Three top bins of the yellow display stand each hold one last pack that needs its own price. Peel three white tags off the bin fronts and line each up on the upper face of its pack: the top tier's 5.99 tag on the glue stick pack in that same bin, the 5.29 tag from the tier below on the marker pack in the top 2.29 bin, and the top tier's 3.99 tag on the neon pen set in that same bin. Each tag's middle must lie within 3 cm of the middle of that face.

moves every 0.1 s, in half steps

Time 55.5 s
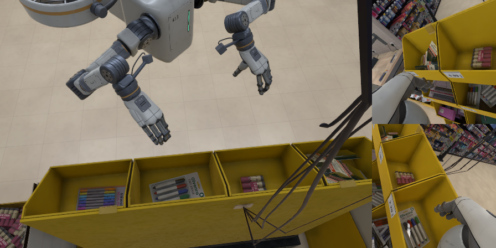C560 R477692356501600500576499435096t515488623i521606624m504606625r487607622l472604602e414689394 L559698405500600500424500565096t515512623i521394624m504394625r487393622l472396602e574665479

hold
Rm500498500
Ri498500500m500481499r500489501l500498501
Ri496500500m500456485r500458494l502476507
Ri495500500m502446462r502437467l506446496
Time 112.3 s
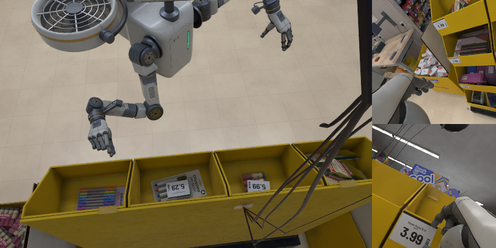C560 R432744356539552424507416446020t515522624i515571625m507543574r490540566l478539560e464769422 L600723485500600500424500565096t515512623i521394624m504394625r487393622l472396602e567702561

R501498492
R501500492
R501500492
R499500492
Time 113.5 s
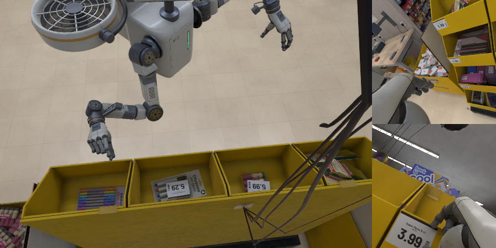C560 R432744352539552424507416446020t515522624i515571625m507543574r490540566l478539560e464769421 L600723485500600500424500565096t515512623i521394624m504394625r487393622l472396602e567702561

hold
Ri500502501
hold
R500500498
R501502496
R501504496
R503508496
R503510496i499503500
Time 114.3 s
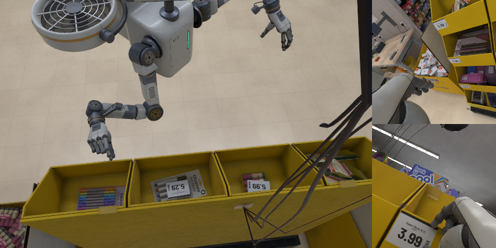C560 R432744353538552424507416446020t515522624i515571626m507543574r490540566l478539560e464769421 L600723485500600500424500565096t515512623i521394624m504394625r487393622l472396602e567702561

R501510496
R500510498
R499508504
R499508508
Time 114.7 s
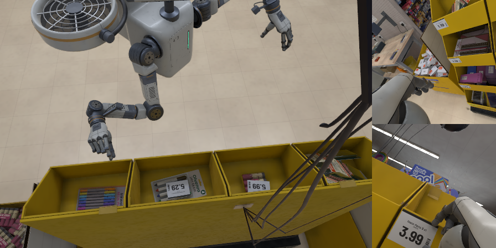C560 R432745353539552424507416446022t515522624i515576626m507543574r490540566l478539560e464769422 L600723485500600500424500565096t515512623i521394624m504394625r487393622l472396602e567702561

R498510510i500497500
R498510514
R498512512i500493499
R499512506i501491499
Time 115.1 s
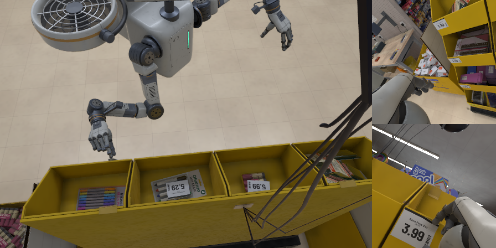C560 R432746356539552424507416447023t515522624i514578626m507543574r490540566l478539560e464769424 L600723485500600500424500565096t515512623i521394624m504394625r487393622l472396602e567702561

R499514504i501490499
R500520502i501489498
R500522498
R501516496i500498500
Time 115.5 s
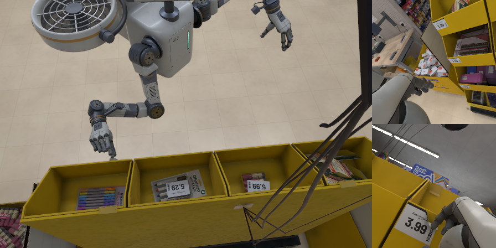C560 R431750356539552424507416446018t515522624i515567624m507543574r490540566l478539560e465770425 L600723485500600500424500565096t515512623i521394624m504394625r487393622l472396602e567703561

R501510496
R501504492i500501501
R502500490i500502500
Ri499504501
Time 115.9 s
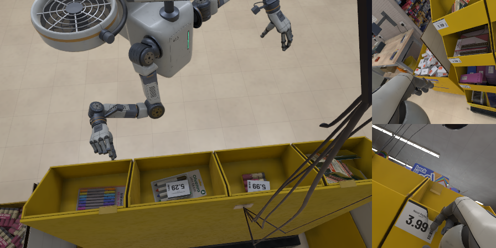C560 R432751355539553424507416446017t515522624i516565624m507543574r490540566l478539560e465770425 L600723485500600500424500565096t515512623i521394624m504394625r487393622l472396602e567703561

Ri499506501
Ri499508501
Ri499509501
R500498498504500501500i499509501
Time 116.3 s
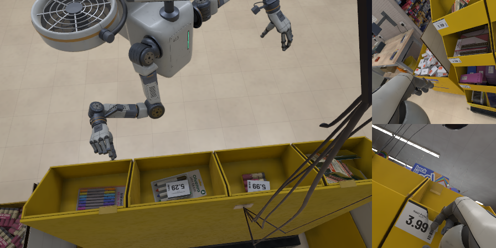C560 R432751355539553424507417445017t515522624i515566624m507543574r490540566l478539560e465770425 L600723485500600500424500565096t515512623i521394624m504394625r487393622l472396602e567702561

R500492498516500503500i499510502
R500488498528500504500i499510502
R500486498534500503500i499511502
R500488498530500503500i499512501e468496485
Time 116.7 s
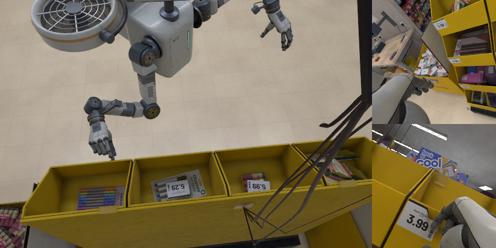C560 R432749356537568437509430429018t515522624i515568625m507543574r490540566l478539560e460770425 L600723485500600500424500565096t515512623i521394624m504394625r487393622l472396602e567702561

R500492498e482496487
R500496498504502501500i499511501
Ri498511501
R500498498500500500500i498511501
